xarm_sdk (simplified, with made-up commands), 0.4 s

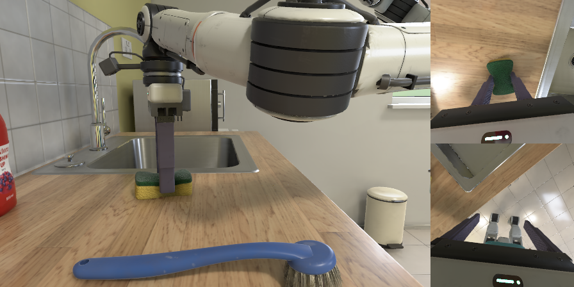R 366 68 1104, 0 0 -100, 0 -100 0, 128. L 459 466 931, 1 1 -100, 86 -50 0, 48. Camera 50 750 1085, 70 -70 -18, -71 -71 -1
right.set_servo_cartesian([366.2, 67.9, 1104.1, -179.9, 0.0, 0.0])
right.set_gripper_position(850)
left.set_servo_cartesian([459.2, 466.5, 931.5, 179.9, -0.7, 59.8])
left.set_gripper_position(317)

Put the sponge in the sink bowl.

right.set_servo_cartesian([366.5, 68.4, 1103.8, -179.9, 0.0, 0.0])
left.set_servo_cartesian([464.6, 502.6, 927.7, 180.2, -0.1, 59.8])
left.set_gripper_position(306)
